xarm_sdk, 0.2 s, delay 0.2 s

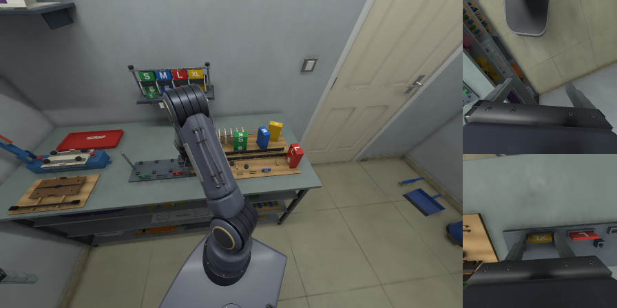R 407 -412 41, 2 -3 -100, 83 55 0, 59. L 409 175 302, 0 0 -100, 0 100 0, 110. Base. Head -63 49. Camera 8 -70 737, 29 -59 -75, -89 -45 0
right.set_servo_cartesian([407.3, -412.5, 40.7, 179.9, 2.4, 123.4])
right.set_gripper_position(454)
left.set_servo_cartesian([409.4, 175.2, 301.8, 180.0, -0.1, -180.0])
left.set_gripper_position(850)
base.move(0.0, 0.0, 0.0)
head.move(-63.4, 48.9)

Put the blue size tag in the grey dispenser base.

right.set_servo_cartesian([406.9, -412.3, 49.4, 179.8, 2.3, 123.4])
left.set_servo_cartesian([409.3, 175.3, 301.8, 180.0, 0.0, -180.0])
base.move(-0.1, -0.1, 0.0)
head.move(-63.2, 48.9)
